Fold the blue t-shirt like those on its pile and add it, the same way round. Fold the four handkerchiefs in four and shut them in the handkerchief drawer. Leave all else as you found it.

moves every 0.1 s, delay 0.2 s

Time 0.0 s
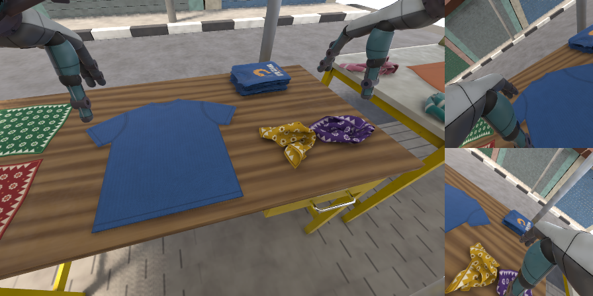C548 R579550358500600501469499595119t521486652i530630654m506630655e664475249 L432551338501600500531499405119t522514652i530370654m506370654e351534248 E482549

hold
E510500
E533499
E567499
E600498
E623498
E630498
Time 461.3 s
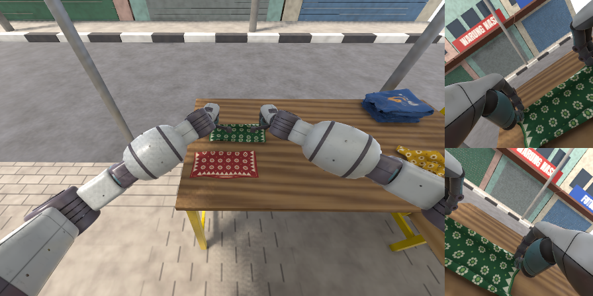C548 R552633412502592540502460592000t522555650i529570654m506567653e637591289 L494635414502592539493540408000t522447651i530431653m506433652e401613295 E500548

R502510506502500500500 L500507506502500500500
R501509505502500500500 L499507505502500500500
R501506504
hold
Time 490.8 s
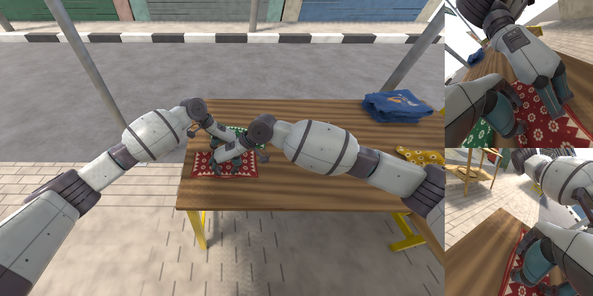C548 R508646355500600504400500502036t521529653i530586654m506586655e629589299 L506648377500600497400500501036t521470654i530414655m506414654e402604304 E500548

R501503501t500504500 L499504500t501494499m500501500
R501504501t501510499i500494499m500496499 Lt501490498i500504499m500502499
Rt501515497i500491498m500495499 Lt501490498i500504499
Rt501517495i500488497m500493498 Lt501489497i500506498m500503499
Rt501512497m500494499 L500504500t501489497i500507498m500503499
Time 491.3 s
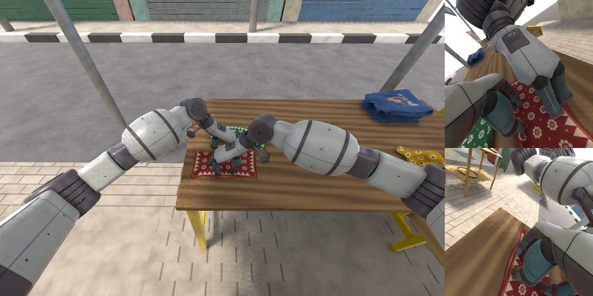C548 R508646355500600504400500502027t522535652i530583654m506583654e630589299 L506648377500600497400500501028t522464653i530416654m506415654e402604304 E500548

Rt500504500i500496500 Li500506499m500503500
Rt500498502i500499501m500499501 L499504500t500496499
R501503500t499496502i500501501
R501504500t500496502i500501501m500499501 Lt499502502i500500501
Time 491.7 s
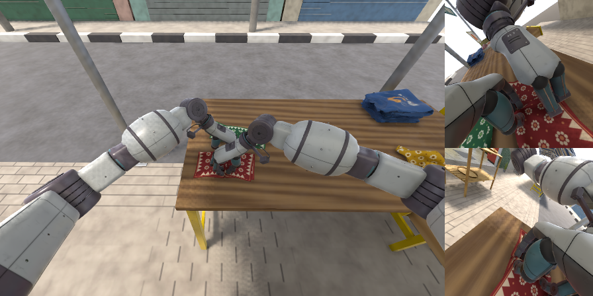C548 R508647355500600504400500502008t522547650i530574652m506577653e629589298 L506648377500600497400501501011t523453650i530423652m506419653e402605304 E500548

Rt500496501 Lt499504502i500498501
Rt500496501i500502501 L499505500t499505502m500500501
hold
Rt500495501i500504501m500502500 Lt500504501i500498501
Ri500503502 Lt500501501i500500501m500501501
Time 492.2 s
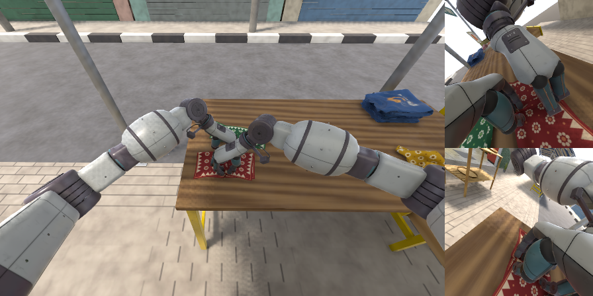C548 R508647356500600504400500502012t522543652i529574653m506576654e630589299 L506648377501600497400501501014t522456651i530423653m506420653e402605304 E500548

R501504500t499495502i500504502 L498505500t500496499i500502500m500502500
Rt499498502i500502502m500499501 Lt501489497i500506498m500505499
Rt500501500i500502500m500499500 Lt501487496i500508498m500506499
Rt501506498i500498499m500497499 L499504501t501491497m500504499
R501504500t501509498i500496499m500496499 L499504501i500504499m500502500
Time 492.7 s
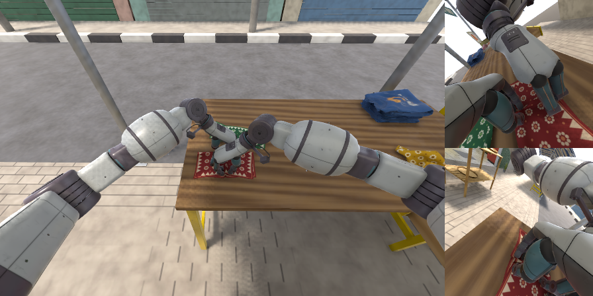C548 R508646356500600504400500502015t521540653i529574654m506577654e630589299 L506648377501600497400501501005t522450650i530427652m506423653e402605304 E500548

Rt501512497i500493499m500495499 Lt500493498i500505499m500503500
Rt501514496i500491498m500495499
R501504501t501515494i500489496m500495498 L498505500t501487495i500509497m500505499
Rt501512496 Li500510497m500505499
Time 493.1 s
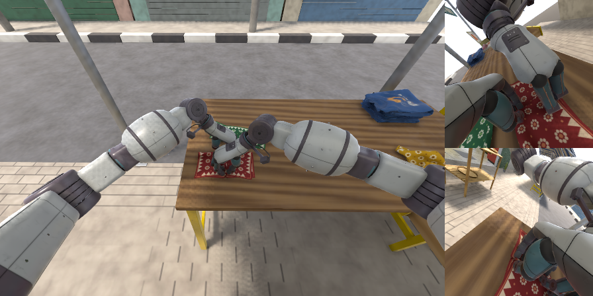C548 R508646355500600504400500502003t522549651i529572653m506573653e630589298 L506648377501600497400501501001t523448650i530428653m506425653e402605304 E500548

R501504500t502516494i500488496m500494498 Lt501485494i500511496m501506498
Rt502517494i500487496 L498504501t501484494i499512496
R502504500t502517493i500486495
Rt502518493m501493497 L498505500t501483493i499513495m500505498
Ri499485494 Lm500505499
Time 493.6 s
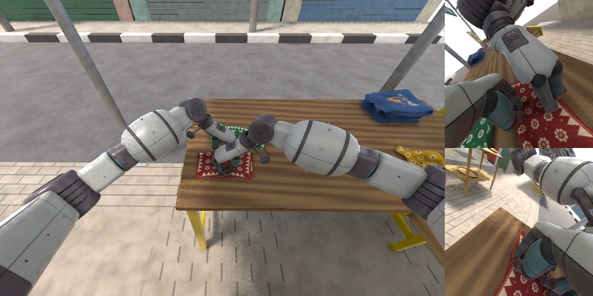C548 R508646356499600504400499502000t522550651i530571654m506571653e630589298 L506648377501600497400501501000t523447650i530429653m506428652e402605304 E500548

Rt502519493
R501505500m500493497
Li500514495m500505498
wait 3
Lt501482493
hold
hold
R501501501 L499502501
R501498501 L499499500500501501500m500505498
